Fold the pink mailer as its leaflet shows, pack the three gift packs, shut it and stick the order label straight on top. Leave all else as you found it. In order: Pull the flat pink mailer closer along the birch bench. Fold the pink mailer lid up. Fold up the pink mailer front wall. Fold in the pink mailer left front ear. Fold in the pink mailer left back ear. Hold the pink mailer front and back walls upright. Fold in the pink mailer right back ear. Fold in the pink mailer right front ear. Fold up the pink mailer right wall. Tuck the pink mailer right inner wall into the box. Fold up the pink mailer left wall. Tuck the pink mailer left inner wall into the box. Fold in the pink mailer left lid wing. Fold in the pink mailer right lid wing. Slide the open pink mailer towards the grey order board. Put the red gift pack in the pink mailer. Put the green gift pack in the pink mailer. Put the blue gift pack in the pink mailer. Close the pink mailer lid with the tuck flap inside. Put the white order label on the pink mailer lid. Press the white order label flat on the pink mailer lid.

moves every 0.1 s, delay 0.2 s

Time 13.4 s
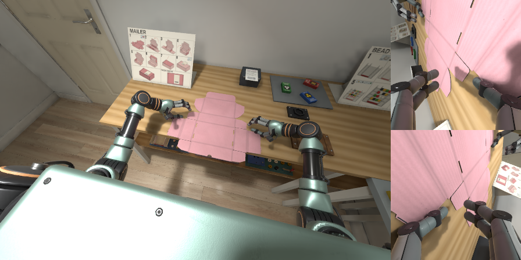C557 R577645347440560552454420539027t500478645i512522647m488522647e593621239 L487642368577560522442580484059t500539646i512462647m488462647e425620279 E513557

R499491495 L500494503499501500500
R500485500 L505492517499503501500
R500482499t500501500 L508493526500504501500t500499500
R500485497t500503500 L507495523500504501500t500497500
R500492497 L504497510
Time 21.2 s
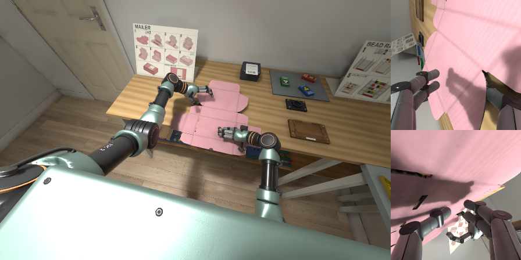C557 R539648346436549559423460450021t500483643i512522647m488522647e558628235 L518640395583554512446584497059t500542646i512465647m488465647e455602310 E513557

R497517494t500482505 L498495489512511487500t500491499i500505499m500505499
Rt500480505 L497494489514512487500t500481497i500511497m500511497
Rt500479506 L496493489515513487500t500471494i500518495m500518495
Rt500478506 L497492488516514487500t500473494i500517496m500517496
Rt500477506 L498490487517514491500t500476493i500517496m500517496
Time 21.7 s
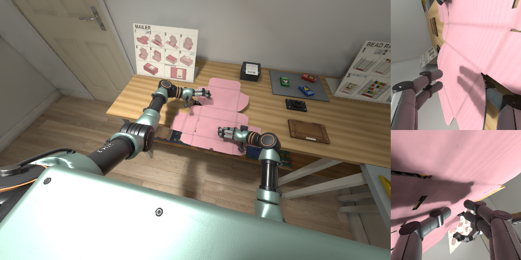C557 R539648347436549559423460450022t500483643i512522647m488522647e559628235 L517636390595531506468591527045t500536645i512474645m488474645e451601310 E513557

Rt500476505 L497488485518514495500t500507504i500488504m500488504
Rt500475505 L496488482520514498500t500514505
L495489481521513500500t500518505
Rt500474505 L494491479521512501500t500511502
L494492477521511501500t500504501
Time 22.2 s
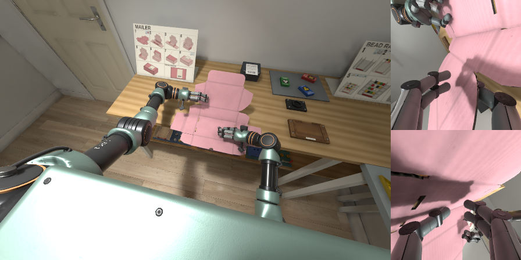C557 R539648347436549559423460450023t500481644i512522647m488522647e558628235 L515631382597521489489578562038t500530646i512475646m488475646e449601311 E513557

Rt500473505 L494495476521509503500t500499500i500499500m500499500
L494497475522507504500t500495500
Rt500473504 L494500473522505503500t500493499
Rt500473504 L493504472521503501500t500491499
Rt500472504 L493507473519501498500t500491499
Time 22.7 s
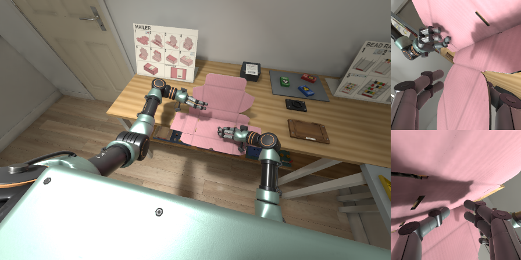C557 R539648347436549559424460450024t500481644i512522647m488522647e558628236 L512628370593532484499547588051t500539647i512471647m488471647e445613299 E513557

L493509474518501496500t500491498
R499519496 L494512475517501496500t500491498
L494514478516500496500t500492498
L496510487510500497500
L499504496t500494499
